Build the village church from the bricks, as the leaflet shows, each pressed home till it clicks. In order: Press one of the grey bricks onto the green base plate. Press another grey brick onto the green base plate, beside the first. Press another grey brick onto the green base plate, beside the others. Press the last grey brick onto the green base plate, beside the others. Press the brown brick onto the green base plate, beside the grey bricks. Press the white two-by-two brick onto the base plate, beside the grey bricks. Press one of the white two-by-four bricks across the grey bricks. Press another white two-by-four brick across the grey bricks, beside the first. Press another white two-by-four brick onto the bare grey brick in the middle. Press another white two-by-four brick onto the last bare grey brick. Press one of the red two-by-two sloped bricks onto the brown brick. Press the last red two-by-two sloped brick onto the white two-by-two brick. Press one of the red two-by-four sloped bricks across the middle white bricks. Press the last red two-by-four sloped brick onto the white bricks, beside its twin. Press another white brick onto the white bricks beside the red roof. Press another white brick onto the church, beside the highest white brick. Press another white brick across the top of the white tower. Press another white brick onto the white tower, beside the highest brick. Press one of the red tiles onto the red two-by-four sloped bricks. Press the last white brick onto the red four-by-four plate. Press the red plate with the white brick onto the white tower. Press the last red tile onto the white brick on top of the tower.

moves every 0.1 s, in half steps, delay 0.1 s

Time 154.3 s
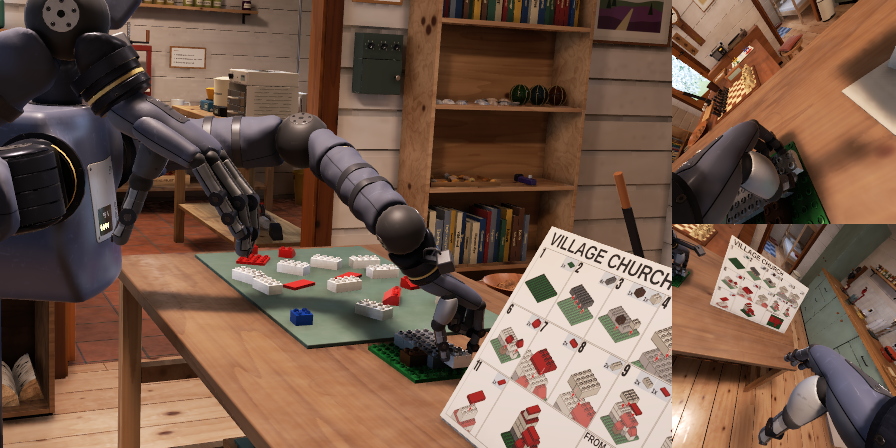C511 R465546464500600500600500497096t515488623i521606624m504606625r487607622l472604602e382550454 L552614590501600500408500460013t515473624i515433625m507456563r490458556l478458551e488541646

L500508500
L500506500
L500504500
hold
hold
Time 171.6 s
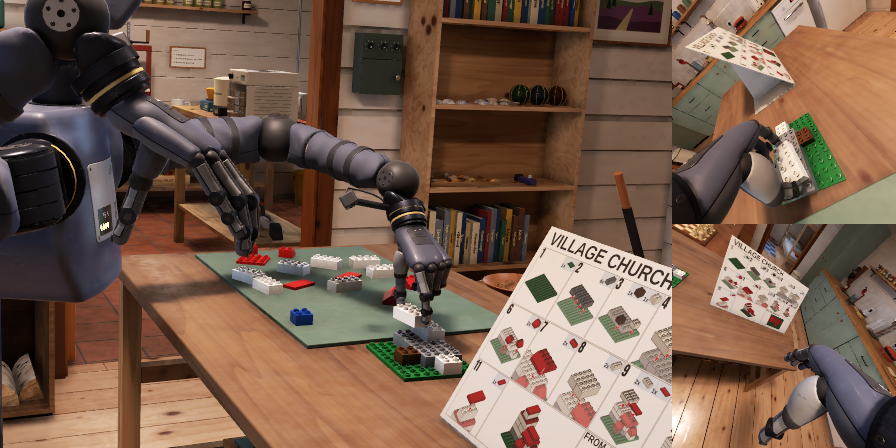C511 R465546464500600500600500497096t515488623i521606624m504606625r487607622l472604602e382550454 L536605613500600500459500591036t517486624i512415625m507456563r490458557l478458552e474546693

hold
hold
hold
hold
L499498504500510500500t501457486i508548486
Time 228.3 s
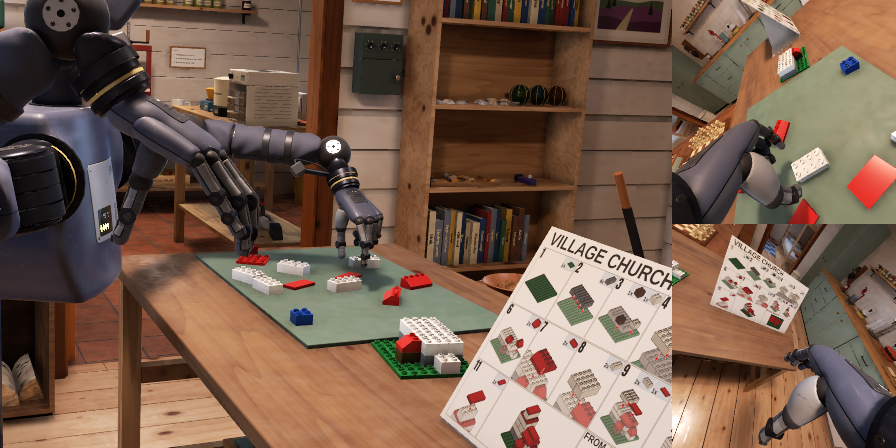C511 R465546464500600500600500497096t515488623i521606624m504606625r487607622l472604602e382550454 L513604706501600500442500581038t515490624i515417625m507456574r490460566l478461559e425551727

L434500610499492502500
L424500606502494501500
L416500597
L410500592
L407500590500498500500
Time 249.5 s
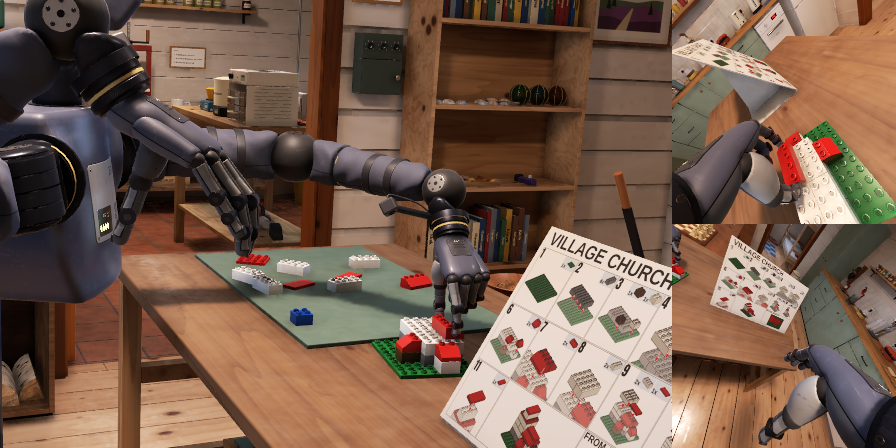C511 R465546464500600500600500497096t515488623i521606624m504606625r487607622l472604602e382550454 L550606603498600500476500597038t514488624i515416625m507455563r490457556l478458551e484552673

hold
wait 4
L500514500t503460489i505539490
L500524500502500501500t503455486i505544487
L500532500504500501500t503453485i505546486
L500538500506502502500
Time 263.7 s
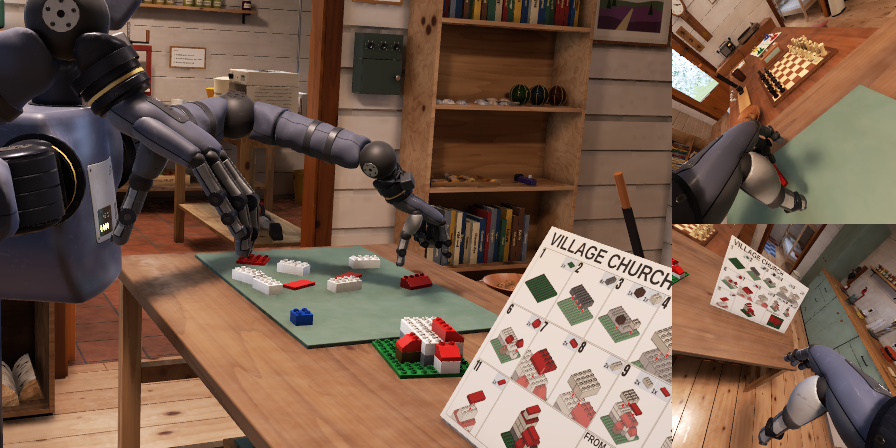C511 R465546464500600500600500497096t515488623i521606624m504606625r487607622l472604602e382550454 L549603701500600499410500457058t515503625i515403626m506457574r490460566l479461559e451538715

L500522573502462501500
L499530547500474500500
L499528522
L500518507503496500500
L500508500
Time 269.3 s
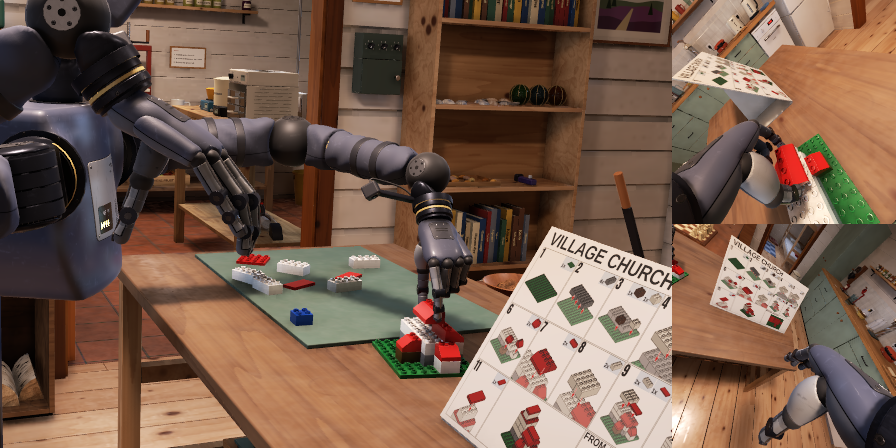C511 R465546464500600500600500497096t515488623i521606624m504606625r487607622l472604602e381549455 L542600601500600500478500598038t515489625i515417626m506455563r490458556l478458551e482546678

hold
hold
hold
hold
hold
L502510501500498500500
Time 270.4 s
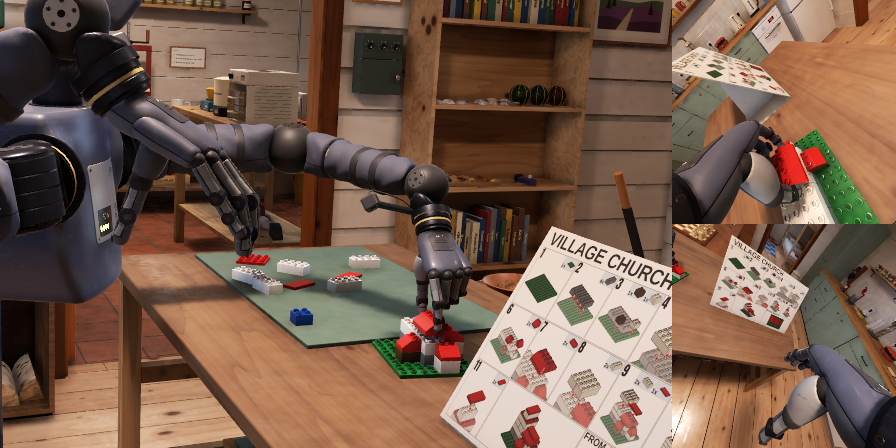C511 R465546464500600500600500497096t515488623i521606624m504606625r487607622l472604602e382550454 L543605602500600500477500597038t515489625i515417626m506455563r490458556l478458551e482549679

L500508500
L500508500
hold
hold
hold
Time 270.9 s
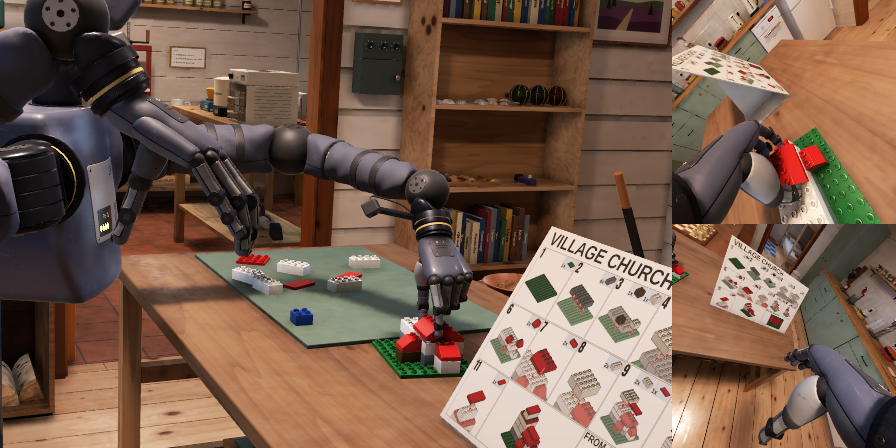C511 R465546464500600500600500497096t515488623i521606624m504606625r487607622l472604602e382550454 L543606602500600500477500597038t515490625i515417626m506455563r490457556l478458551e482549678

hold
Lt501472495r500499500
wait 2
L499512502t502460490i504540489
L500524500503500500500t503455487i505544486
L500532500504500501500t504453485i506546484
L502538501506500502500
L499538502
L499532502505500504500
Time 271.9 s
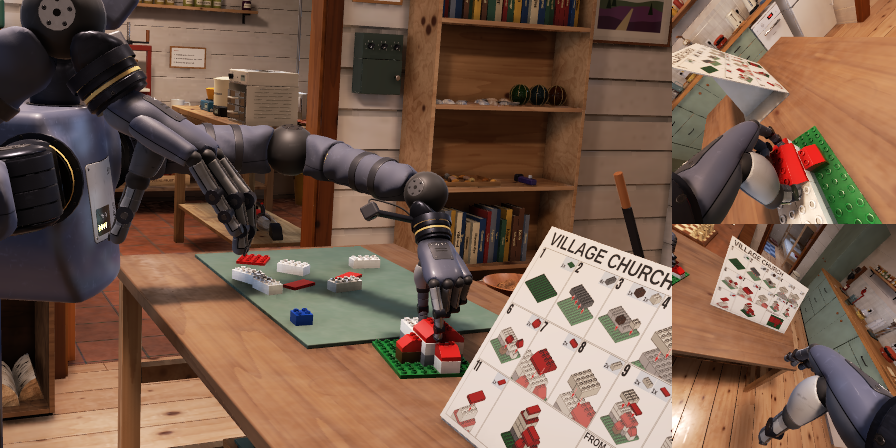C511 R464546464500600500600500497096t515488623i521606624m504606625r487607622l472604602e382550454 L543607601501600501476499597038t515489624i516418625m506455563r490457556l478458551e482550677

L500518503500500503500
L500504503499502502500
L500500500497502500500
hold
hold
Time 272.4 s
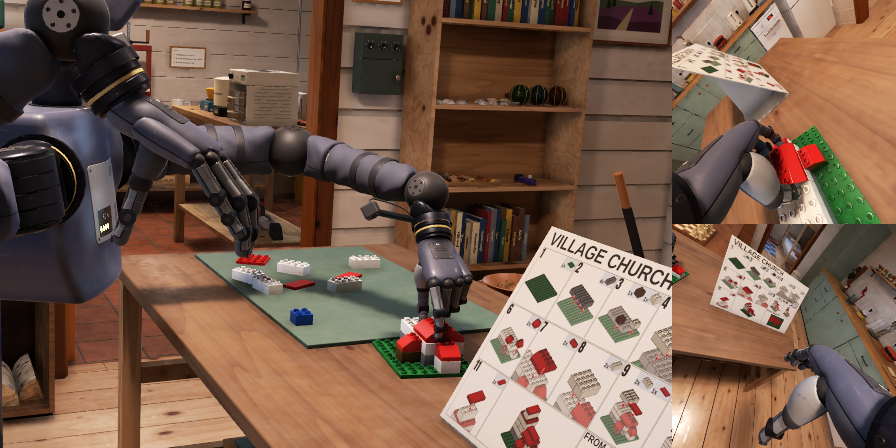C511 R465546464500600500600500497096t515488623i521606624m504606625r487607622l472604602e382550454 L543607602500600500477500597037t515488624i516417625m506455563r490457556l478458551e482550678

L500502500500500500500
hold
L500500500t503459489i504542489
Lt503463491i504539491
L500498500t503465492i503537492
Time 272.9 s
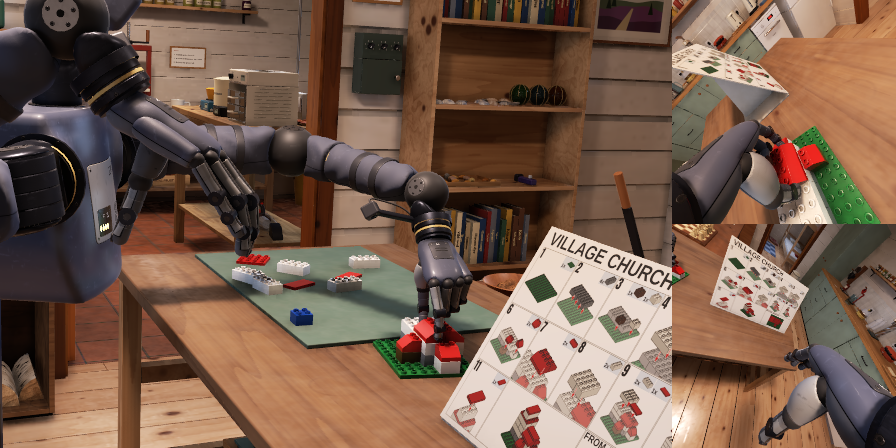C511 R465546464500600500600500497096t515488623i521606624m504606625r487607622l472604602e382550454 L543607602500600501477499597037t515488624i516416625m506455563r490457556l478458551e482550678

Lt502467493i502535493
Lt502468494i501534493
Lt503468494i503532494
Lt503469494
Li504531494
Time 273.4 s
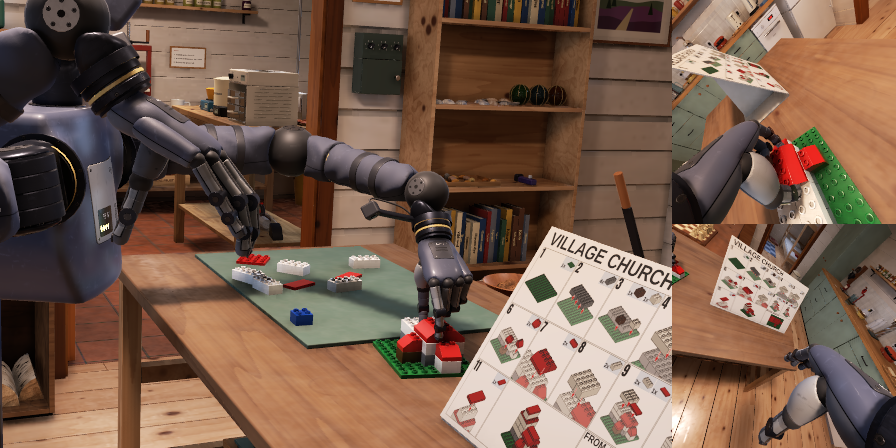C511 R465546464500600500600500497096t515488623i521606624m504606625r487607622l472604602e382550454 L543607602500600500477500597038t515489624i515417625m506455563r490457556l478458551e482550678

Li503530494
Lt502470494
hold
L499504502t503458489i504541488
L499514502501500498500t504454486i505545485
L500524500504500498500t504452485i505547484
L500534500507500498500
L500538500508500499500e503500492
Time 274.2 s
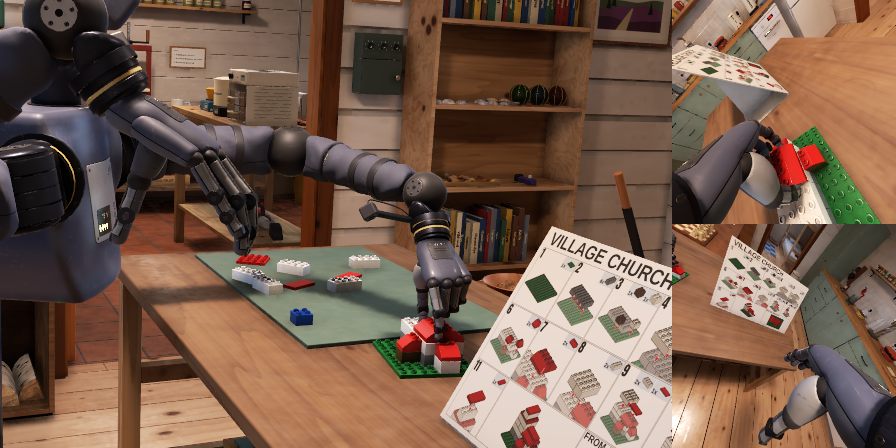C511 R464546464500600500600500497096t515488623i521606624m504606625r487607622l472604602e382550454 L543607601502600501477499597037t514489624i515418625m506455563r490457556l478458551e482550678

L497540500507502500500t504452485
L499530502505502504500
L500510503498502509500
L500502503496502509500
L499502502496502505500
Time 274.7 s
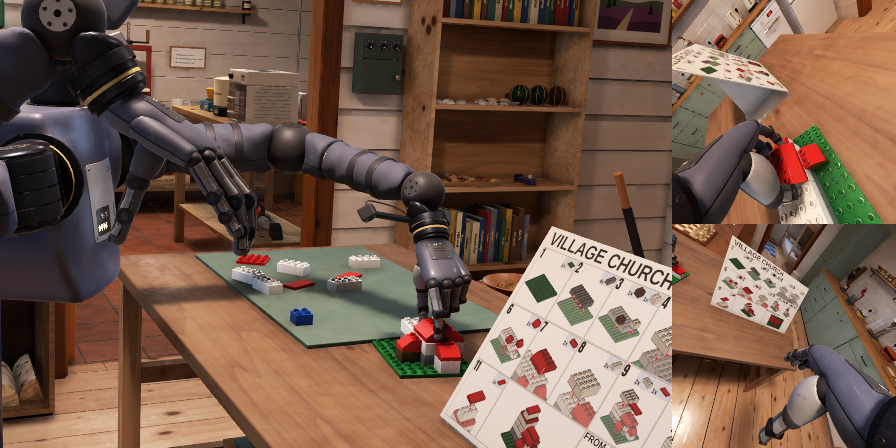C511 R464546464500600500600500497096t515488623i521606624m504606625r487607622l472604602e382550454 L543607602502600502476499597037t515488624i517417625m506455563r490457556l478458551e482549678

L497502500
hold
hold
hold
L500500500t505456487i502546486
Lt504460489i501542489
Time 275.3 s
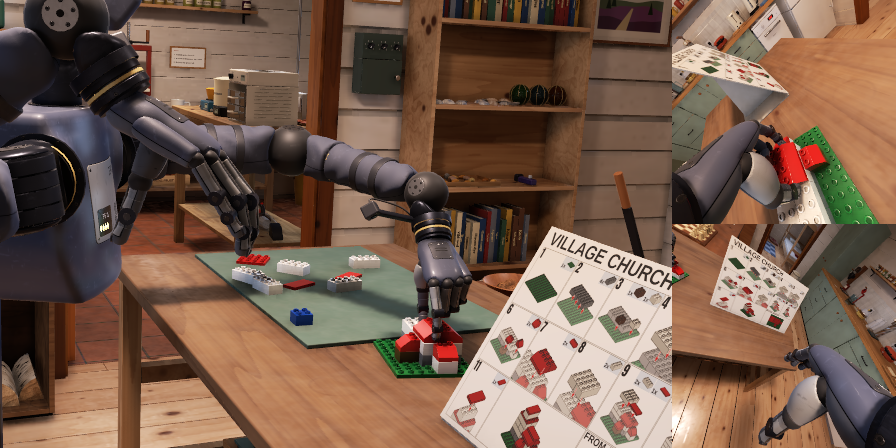C511 R465546464500600500600500497096t515488623i521606624m504606625r487607622l472604602e382550454 L543607602500600500477500597037t515488624i519416625m506455563r490457556l478458551e482550678

Lt505463491i502539491
Lt505465492i505537492
L500500500t503466492i503536492
L500500500t503467493i503535493
Lt502468493i503534493
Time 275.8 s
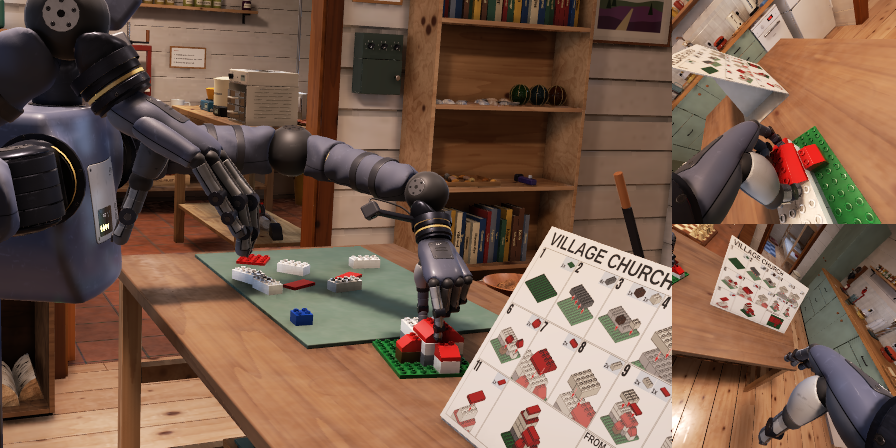C511 R465546464500600500600500497096t515488623i521606624m504606625r487607622l472604602e382550454 L543607602500600500477500597037t515488624i515417625m506455563r490457556l478458551e482550678

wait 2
L500498500t501484498i502517498
L500496500t501500500i501500500
L500494500t500501500i500499500
L500492500t500502500i500497500
L500486500t500503500i500497500
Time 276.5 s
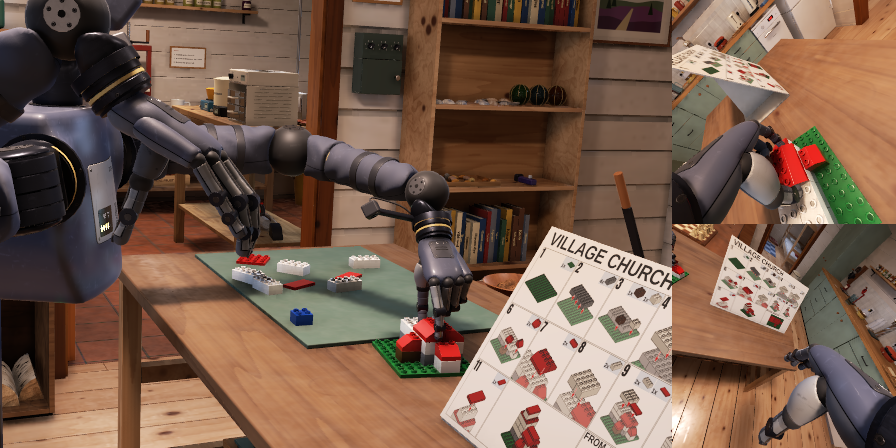C511 R465546464500600500600500497096t515488623i521606624m504606625r487607622l472604602e382550454 L543607602500600500477500597041t515491624i515415625m506455563r490457556l478458551e482550678

L499480502t500509499i500493500m500501503r500501502l500501501
L500476500t500508500i500493500m500500506r500501504l501503503
L500476500t500505500i500497500m500502507l501502505
L500484500t500500501m500500506r500501507
Lm500500505r500501505l500500502
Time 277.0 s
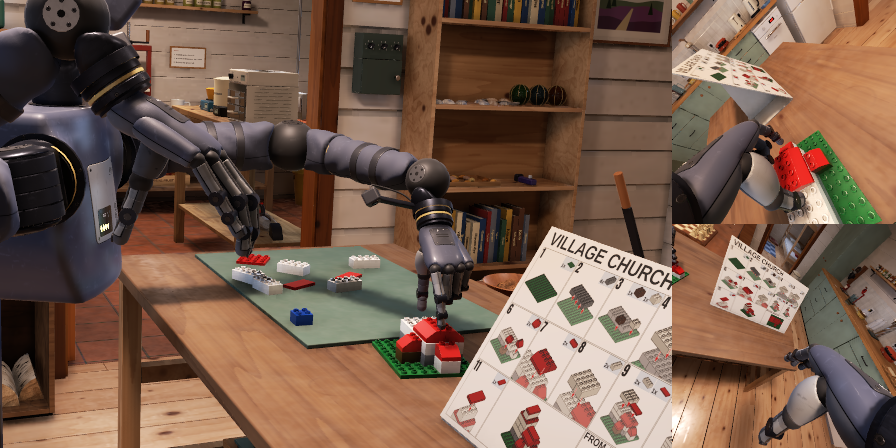C511 R465546464500600500600500497096t515488623i521606624m504606625r487607622l472604602e382550454 L543601602500600500477500597052t515500624i515408625m506457569r490458560l479461554e482547679

Lm500499504r500501505l500499503
L500500500r500500502
Lt500499500l500500501
Lt516491501i501491498m500500507r500500502
Lt543468495i503477494m498490532r500502515l501502504
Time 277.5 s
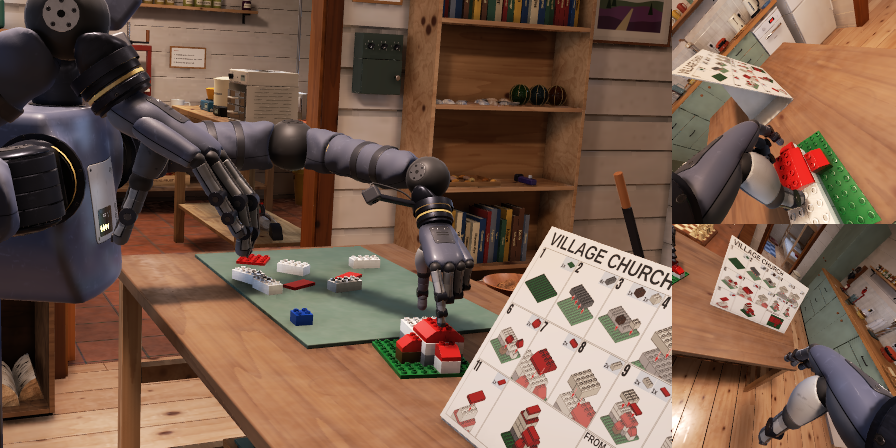C511 R465546464500600500600500497096t515488623i521606624m504606625r487607622l472604602e382550454 L543601602500600500477500597050t518497625i515407625m506456575r490460566l478460557e482547679

Lt556443479i508459481m497447551r497477547l498495530
Lt540425460i509458474m498403530r493426549l488459547
Lt500424453i508473480m500401496r493396515l478425528
Lt485451467i505488489l479425500
Lt481476485i502496496m501487492r500470486l493455485
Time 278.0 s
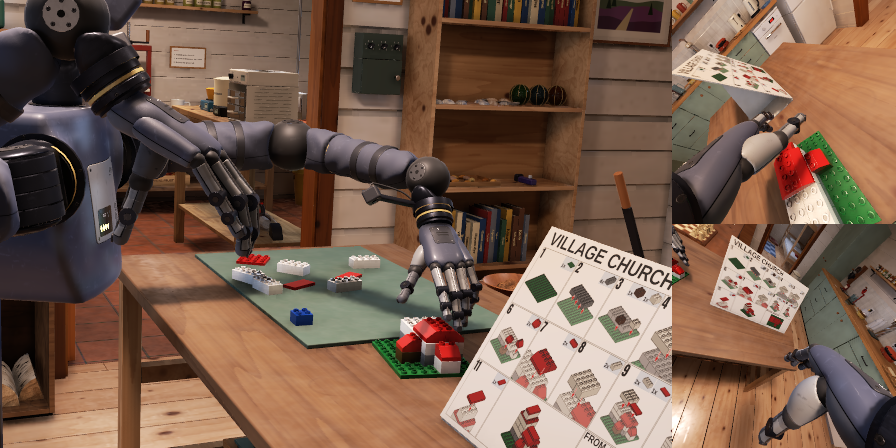C511 R465546464500600500600500497096t515488623i521606624m504606625r487607622l472604602e382550454 L543601602500600500477500597035t572409581i525360600m504358613r483377614l461409604e482547679

Lt492498500i497508509m500508506r500496497l498487491
Lt496513509i491538526m499544520r501522513l501505504
Lt491528514i491571529m500586501r503570510l507537515
Lt479540510i495580517m502591465r506594476l517571497
Lt467546496i499559502m503560451r506573451l519569467
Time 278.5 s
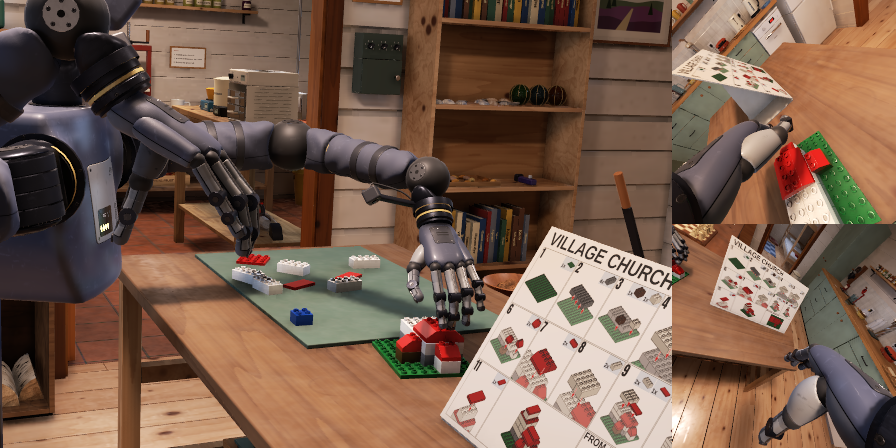C511 R465546464500600500600500497096t515488623i521606624m504606625r487607622l472604602e382550454 L543601602500600500477500597000t552416587i517407627m504417623r485408620l462404602e482547679

Lt475531493m502520465r504531452l508542457
Li500509498r501504478l504510472
Lt494503496i500503499m500501495r500500493l503500490
Lt498502499i500503499
L500506500t498502499i500503499
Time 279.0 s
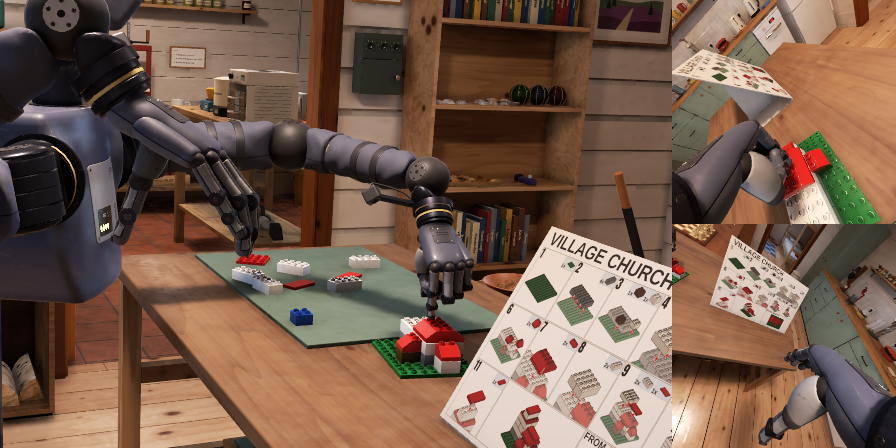C511 R465546464500600500600500497096t515488623i521606624m504606625r487607622l472604602e382550454 L543601602500600500477500597000t523454580i517450625m506456575r490460566l477462561e482547679

L500512500l501500499
L500516500
L500516500t499501500e502502497
L500518500e502502497
Re503504500 L499522502
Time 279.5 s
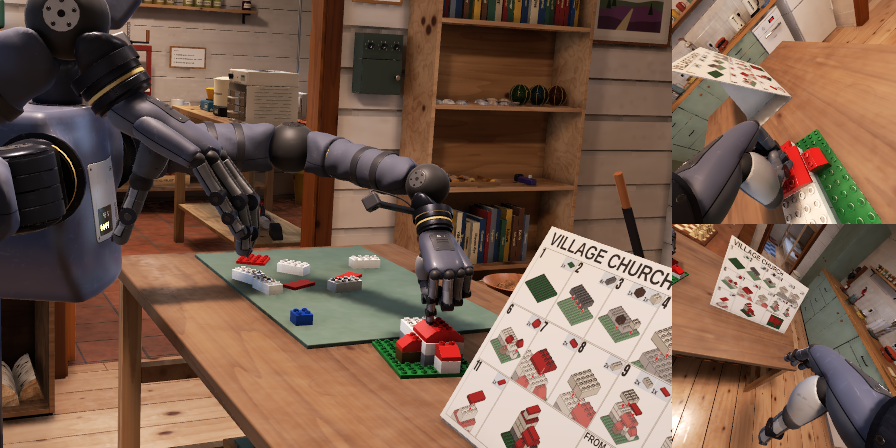C511 R465546464500600500600500497096t515488623i521606624m504606625r487607622l472604602e382550454 L543604601500600500477500597000t521456580i517454624m506456575r490460566l478462560e482548678

L499530502
L499534504
L498534506i500497501
L498532506i499494502
L498518506i499493502
L498502506
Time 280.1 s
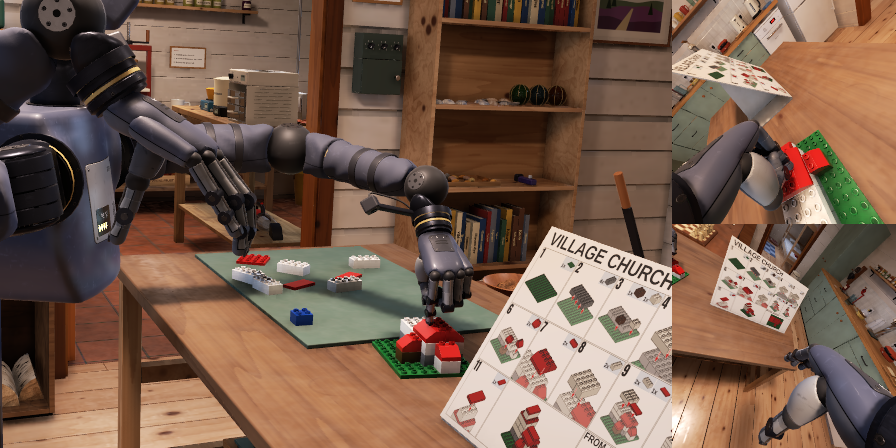C511 R464546463500600500600500497096t515488623i521606624m504606625r487607622l472604602e382550454 L543604601501600499477501597000t521457580i518456623m506456575r490460566l478462560e482549678

L499494504i499495502
L499488502i499495502
L499488502i499494502
Li500498501
Li500501500
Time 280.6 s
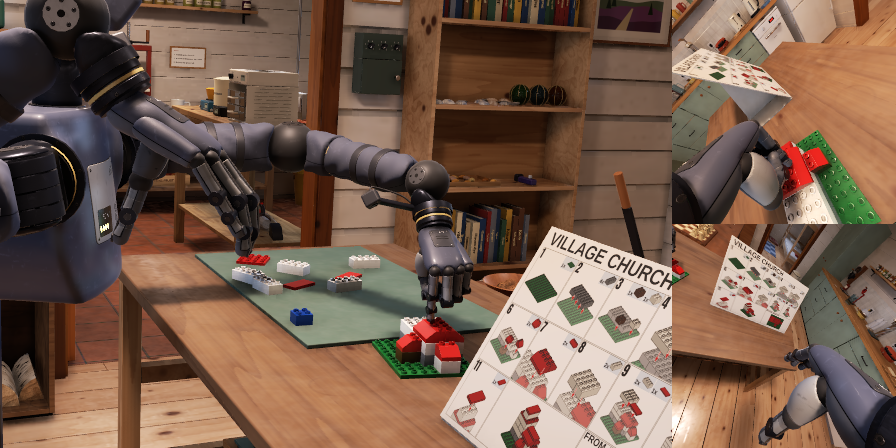C511 R465546464500600500600500497096t515488623i521606624m504606625r487607622l472604602e382550454 L543602602500600500477500597000t521456580i517449626m506456575r490460566l478462560e482548679

Li500503499
L500496500
L496478505500498500500i500501500e495478506
Re497500500 L489460514e492470517
L471456538500494500500
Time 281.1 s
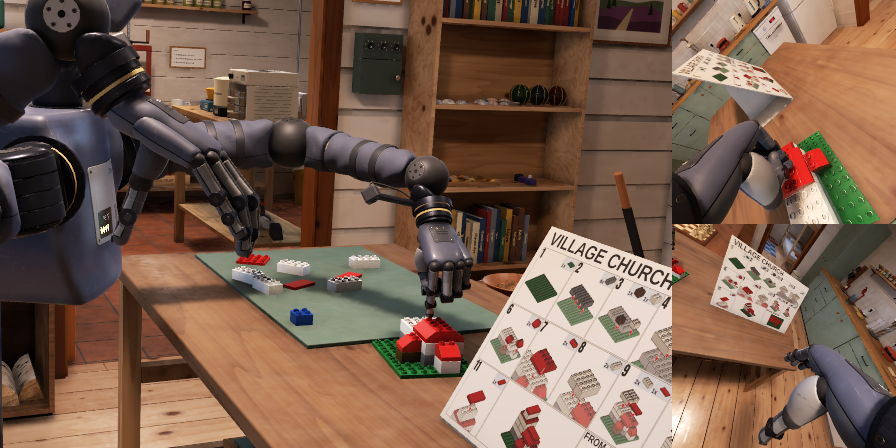C511 R465546464500600500600500497096t515488623i521606624m504606625r487607622l472604602e382551454 L542600602500600500476500597000t521456580i517453624m506456575r490460566l478462560e482546679

L456466557500490500500
L466484545
L487494518
hold
hold
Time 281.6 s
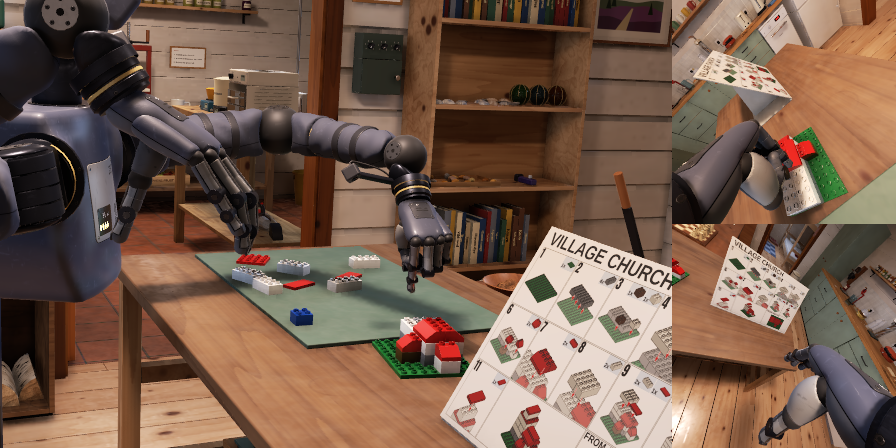C511 R465546464500600500600500497096t515488623i521606624m504606625r487607622l472604602e382550454 L536594611500600500472500596000t521456580i517452624m506456575r490460566l478462560e475541691

hold
hold
hold
L500500503
hold
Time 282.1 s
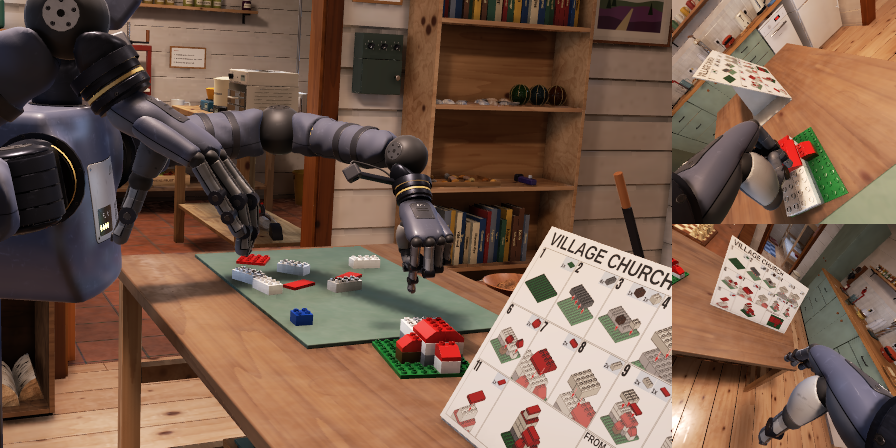C511 R465546464500600500600500497096t515488623i521606624m504606625r487607622l472604602e382550454 L536594611500600500472500596000t521456580i517452624m506456575r490460566l478462560e475542690

hold
hold
L500500500t500499502i499497501
Lt499501518i498483504
Lt497519538i497462503
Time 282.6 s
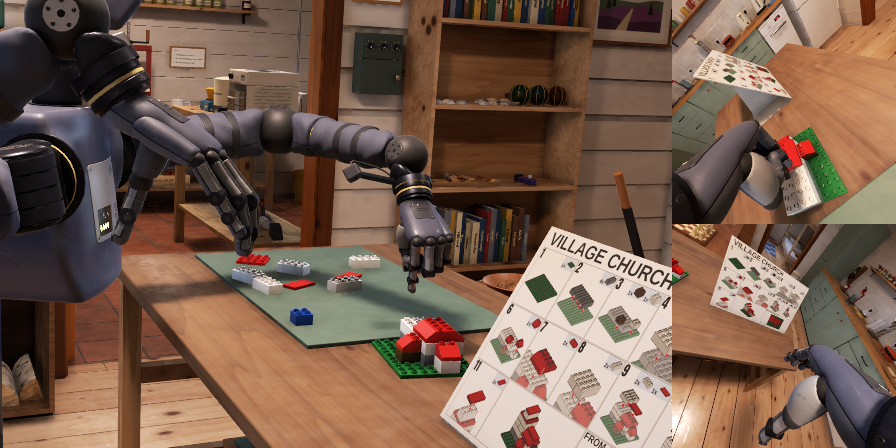C511 R465546464500600500600500497096t515488623i521606624m504606625r487607622l472604602e382550454 L536594611500600500472500596000t521456581i517451625m506456575r490460566l478462560e475542691

Lt495542541i498451499
Lt496553526i500458496l501499500
Lt498539508
Lt499519498
Lt499507498
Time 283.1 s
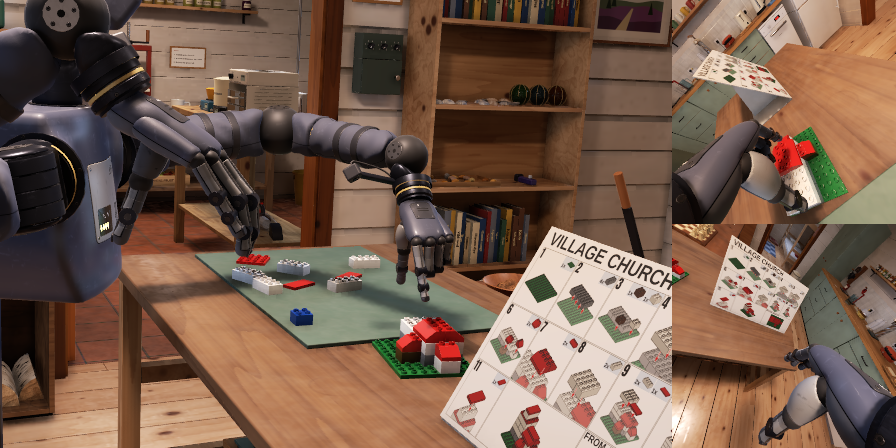C511 R465546464500600500600500497096t515488623i521606624m504606625r487607622l472604602e382550454 L536594611500600500472500596065t516507624i515398625m506456575r490460566l478461560e475542691

hold
L496500505500498500500t500494501i500503501
L471500538500494500500t500492501i500505501
L442500576500488500500i500505501e438492581
L425498599500484500500t500497500i500504500e417492595
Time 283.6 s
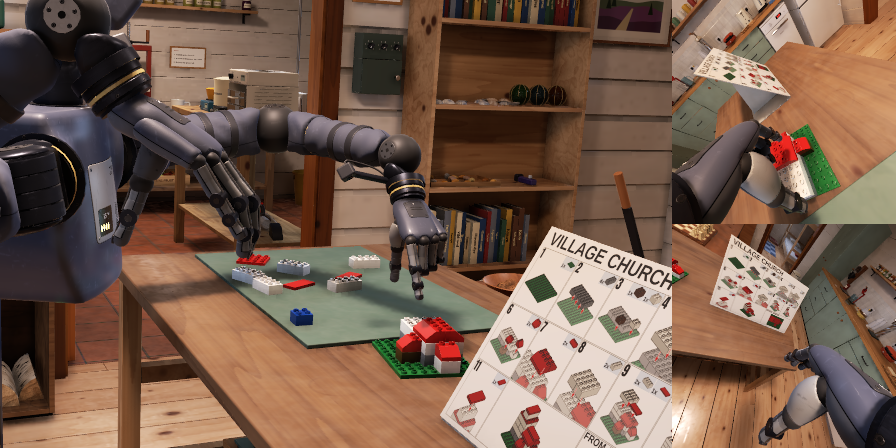C511 R465546463500600500600500497096t515488623i521606624m504606625r487607622l472604602e382550454 L532594617500600501469499595061t515505624i515401626m506456575r490460566l479461560e473541694

L421500603500484500500t500493501i500506501m500500499l500500499e408500591
L424504600499484502500t500499500i500501500m500500499e401508583
L426508597499484502500t500501500m500501500e392510576
L425514599502484501500m500500501l501500500
L424518600502484501500
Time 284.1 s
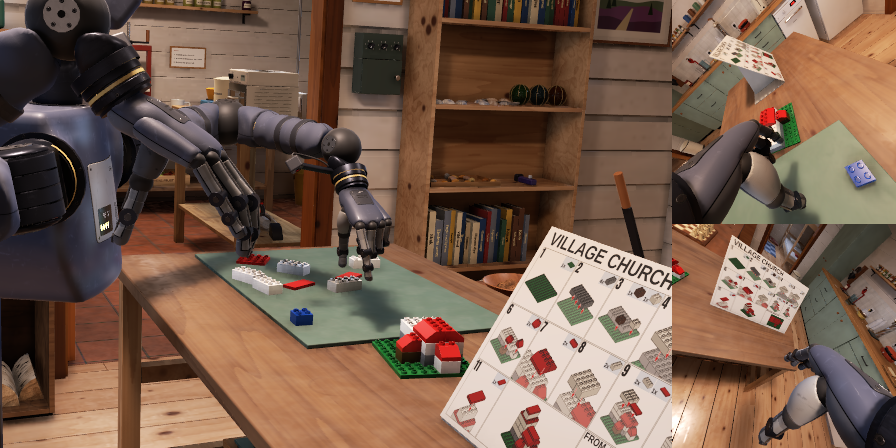C511 R465546464500600500600500497096t515488623i521606624m504606625r487607622l472604602e382550454 L511595644501600500455501589057t515502625i515404626m506457574r490460566l478461559e447542718

L424518600502486501500
L425518599500486503500
L425518599500484503500
L425516599502484501500
L425514599502484501500
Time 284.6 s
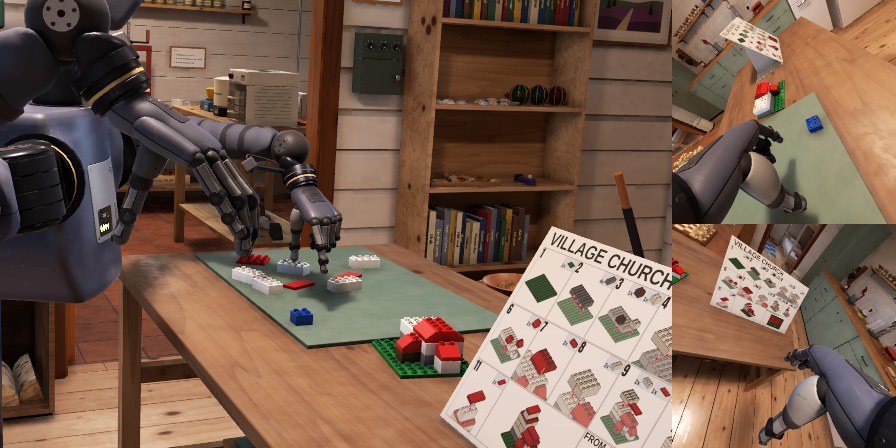C511 R465546464500600500600500497096t515488623i521606624m504606625r487607622l472604602e382550454 L491600670500600500442500581058t515503624i515403626m506456575r490460566l479461559e413550729

L427512600500484500500e377532487
L427510600499484502500e386532478
L426510597500484503500e393528472
L430512592502486501500e409522468
L439514584502488501500e427516470
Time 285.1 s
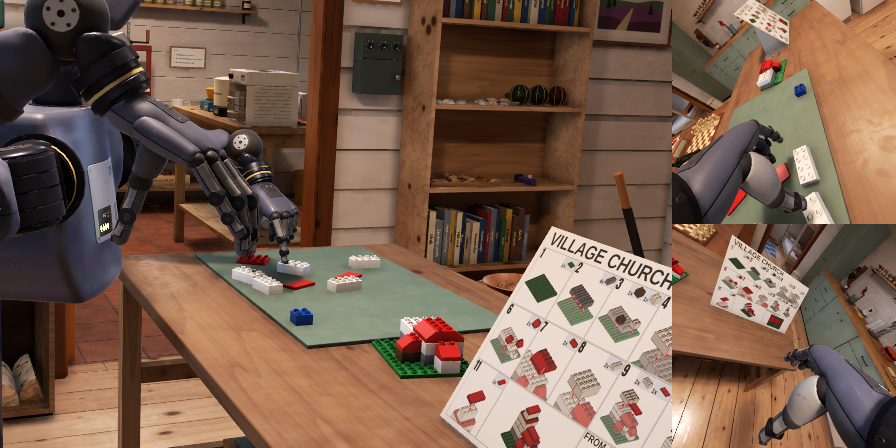C511 R465546464500600500600500497096t515488623i521606624m504606625r487607622l472604602e382550454 L471603697500600500430500572058t515503624i515403626m506456575r490460566l479461559e380558725

L454522563502490501500
L470528540
L485526519500498500500
L497518508
hold
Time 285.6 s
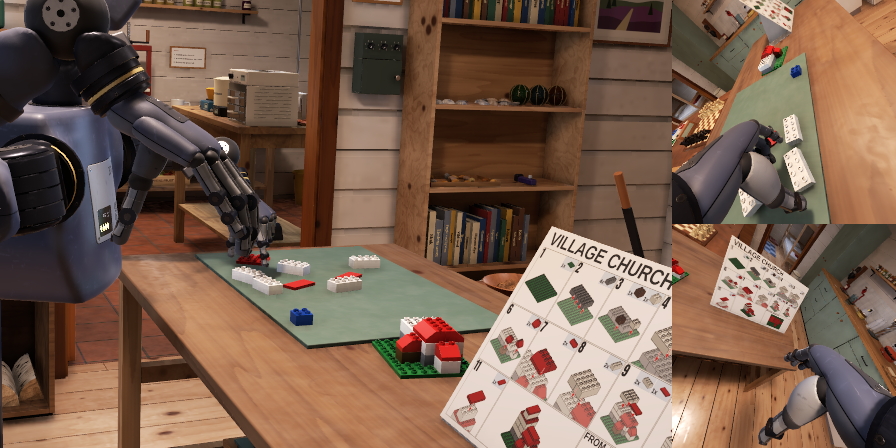C511 R465546464500600500600500497096t515488623i521606624m504606625r487607622l472604602e382550454 L462609709501600500426501567058t515503624i515403626m506456575r490460566l479461559e367561720

L500502500
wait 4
L500500497
L501500496
hold
hold
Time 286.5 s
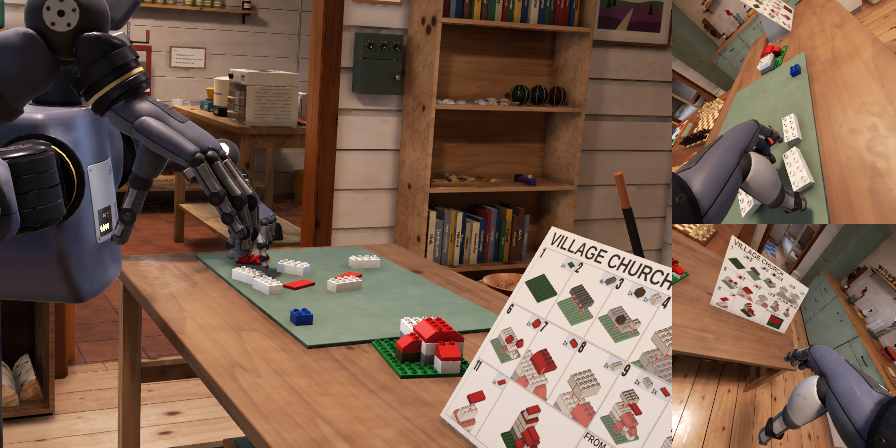C511 R465546464500600500600500497096t515488623i521606624m504606625r487607622l472604602e382550454 L462609709500600500426500567058t515503624i515403626m506456575r490460566l479461559e367561720

hold
L502514501500498500500t500495500i500504500
L504528501
L502530501500498500500i500504500
L500526500t500496500i500504500
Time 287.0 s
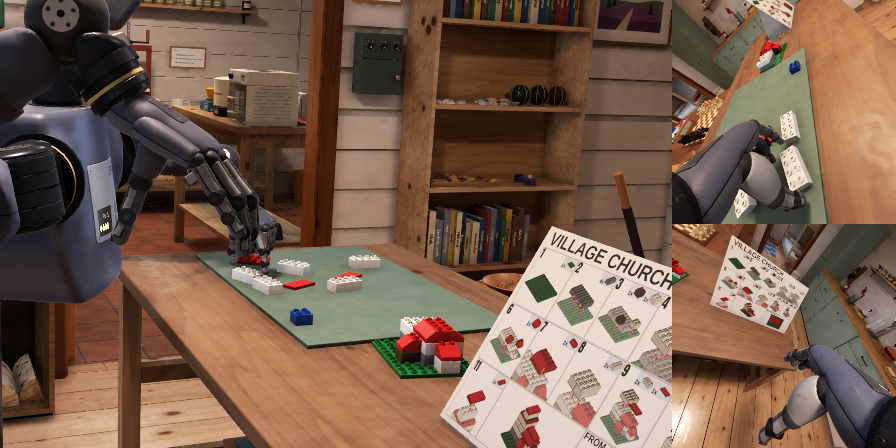C511 R465546464500600500600500497096t515488623i521606624m504606625r487607622l472604602e382550454 L462613709500600500425500567052t515499625i515407626m506456575r490460566l479461559e368560720

L499524502t500496500i500504500
L500524503502500504500t500496500i500505500
L499524504t500496500i501506500
Lt500496500i501507501
Lt500496500i501508501
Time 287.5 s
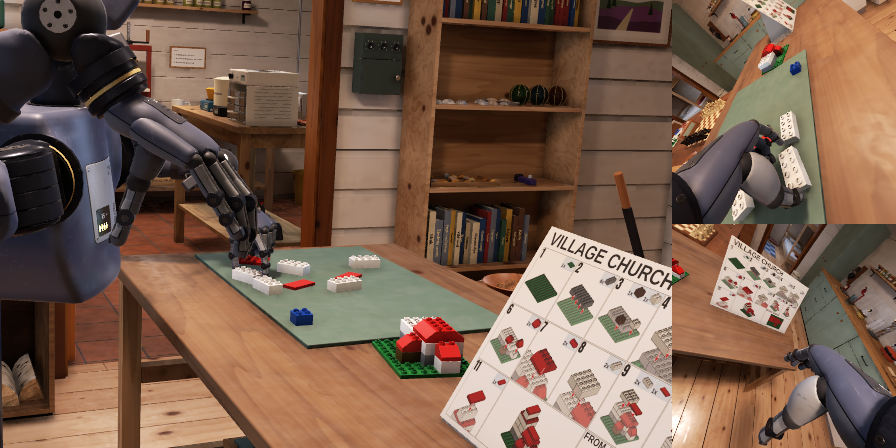C511 R464546463500600500600500497096t515488623i521606624m504606625r487607622l472604602e382550454 L462614708503600498425504566046t515494625i515409624m506456575r490460566l479461559e367561720

Lt500496500
Lt500496500
hold
Lt500497500
L498522506t500497500
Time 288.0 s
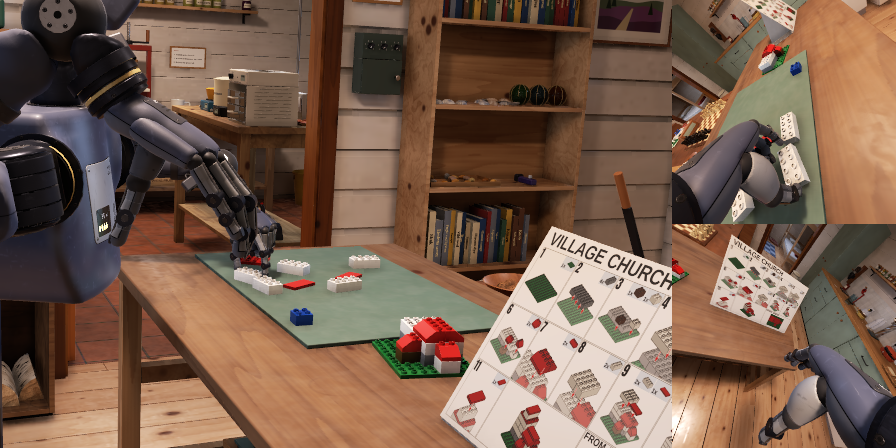C511 R464546463500600500600500497096t515488623i521606624m504606625r487607622l472604602e382550454 L463614708504600498425504566041t515489625i515409625m506456575r490460566l479461559e367561719

L500506503e509498504
L503482500506498509500t500498500i501503501e511496506
L521460479505492506500t500498500
L543446450503486502500i500498500
L563456424502480501500t500503500
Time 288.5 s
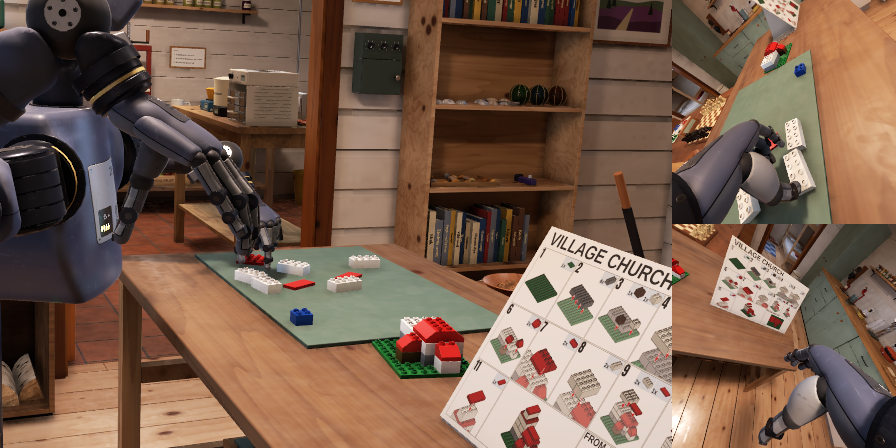C511 R465546464500600500600500497096t515488623i521606624m504606625r487607622l472604602e382550454 L467607703501600500422500562036t515485625i516413626m506456575r490460566l479461559e371559722

L576474410502474501500t500497500i500506500m500500499
L585486404500472500500t500501500i500501500e599478532
L585488404498470499500t500496500i500505500e615482527
L584484403498470499500t500497500i500504500
L582484402500470500500
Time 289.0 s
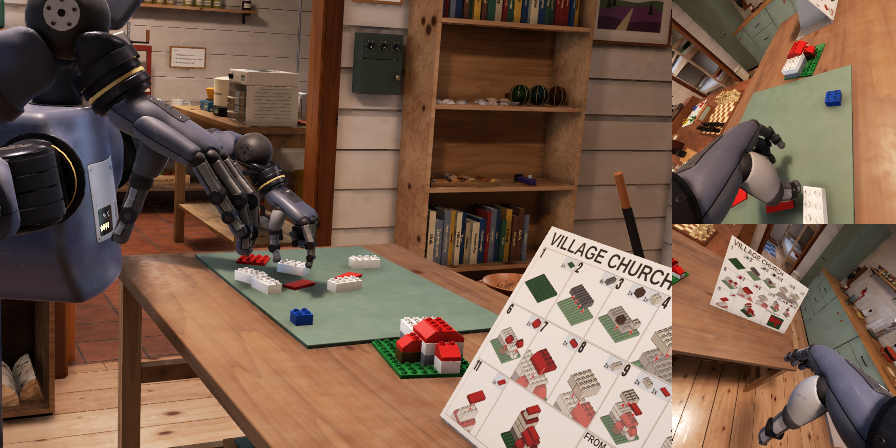C511 R465546464500600500600500497096t515488623i521606624m504606625r487607622l472604602e382550454 L487602681499600500410499543033t515484625i515416626m506456574r490460566l479461559e391554728

L585480401500472500500t500497500i500505500
L585478404498472499500t500497500i500505500
L585478404500470497500t500497500i500505500
L584480403501470498500t500496500i500505500e652468445
L582484402500470500500t500496500i500505500e646468427
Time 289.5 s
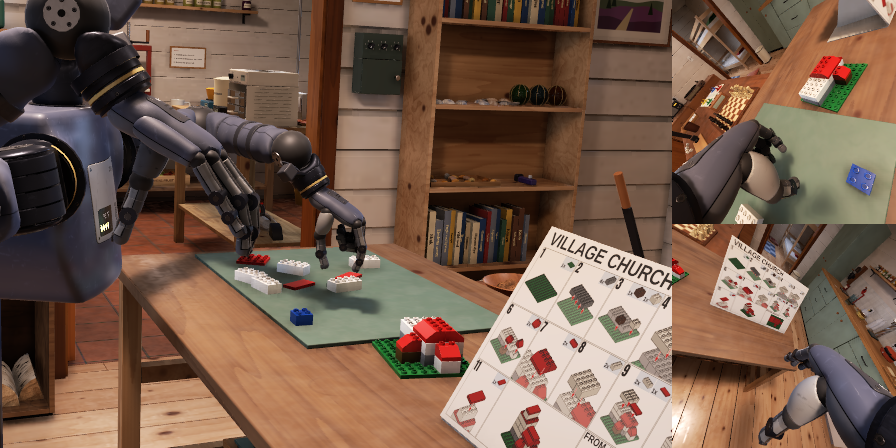C511 R465546464500600500600500497096t515488623i521606624m504606625r487607622l472604602e382550454 L509597655499600500402499518025t515480625i515424626m506456574r490460566l479461559e432546725

L582488402498470499500t500496500i500505500e633474415
L585494401500472497500t500496500i500505500e621480404
L585498401501472498500t500495500i500506500e612482389
L580502408501472498500t499495500i499506500
L573504414500474500500t500495500i500506500
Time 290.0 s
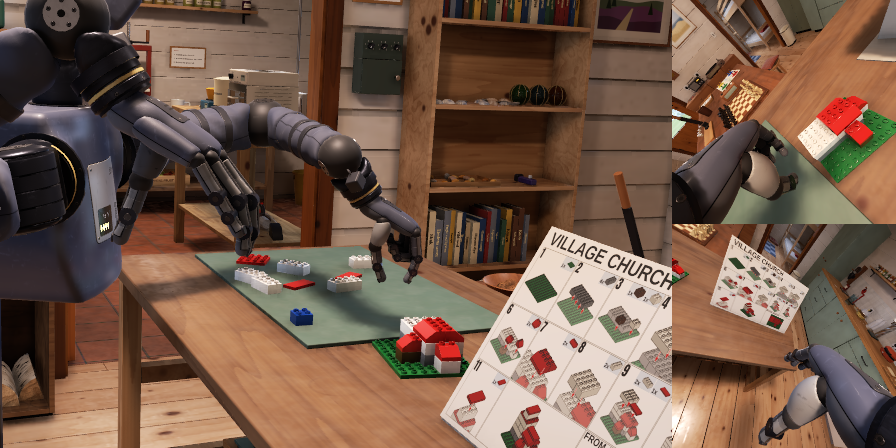C511 R465546464500600500600500497096t515488623i521606624m504606625r487607622l472604602e382550454 L532595628499600500400499491014t515474625i516432626m506456574r490460566l479461559e467539701

L556512432498480499500t500495500i500506500
L540524455500488497500t500495500i500506500
L521526479501494498500t500495500i501506500
L506520495t500495500i501506500
L500510500t500495500i501506500
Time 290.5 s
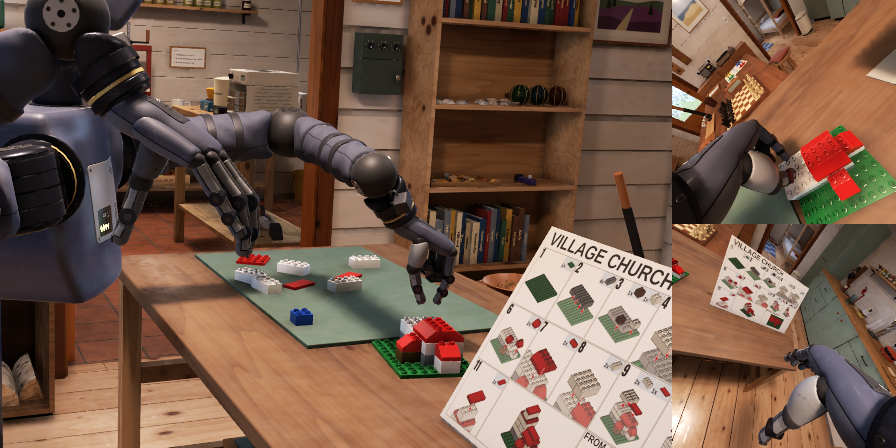C511 R465546464500600500600500497096t515488623i521606624m504606625r487607622l472604602e382550454 L543599615499600500402499478003t515466625i516441626m506456574r490460566l479461559e481542681

L499504502498500499500t500495500i501506500
Lt499495499i500506499
Lt499494499
Lt500493497i501508497
Lt502484494i503517493m500500497r500500497l500500498
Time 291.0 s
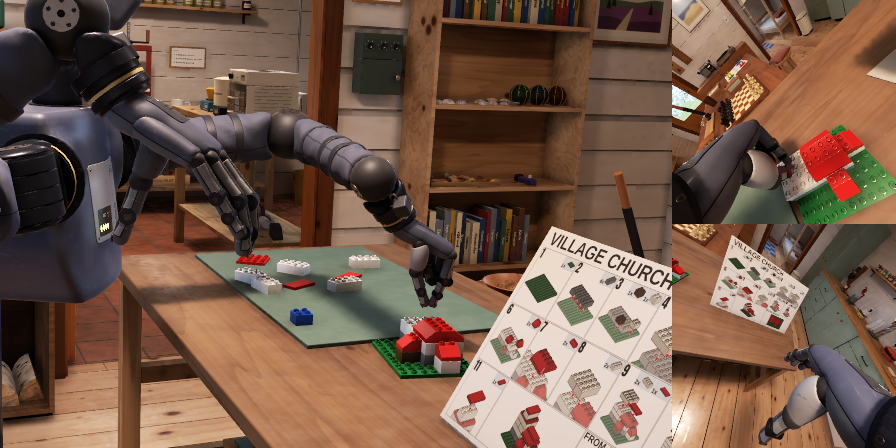C511 R465546464500600500600500497096t515488623i521606624m504606625r487607622l472604602e382550454 L543600615500600500402500478000t515460624i516448626m506456574r490460566l479461559e481542681

Lt502486495i503516494l501500497
Lt501495499i500506498m500500497r500500497
Lt500498499i498502499m500500497r500500497l501500497
Lt500498499m500500497r500500497
Lm500500497
